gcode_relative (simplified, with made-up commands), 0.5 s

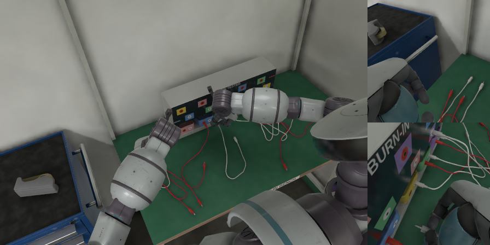R 754 -103 78, 29 38 -88, -2 -92 -40, 0, tips 25 46 132, 27 69 135, 9 56 78. L 636 250 214, 17 -29 -94, -49 -85 18, 7, tips 24 -39 133, 26 -78 136, 9 -54 93. Base. Camera -124 405 1190, 64 -25 -73, -43 -90 -8

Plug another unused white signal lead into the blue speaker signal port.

T1 G91 G1 X3.1 Y3.3 Z-30.7 A0.5 B0.1 C0.0 S0.1
T1 M100 (thumb) 0.0 0.1 -0.1
T1 M100 (index) -0.3 -0.2 -0.2
T2 G91 G1 X0.0 Y0.0 Z0.0 A0.0 B0.0 C0.0 S7.1
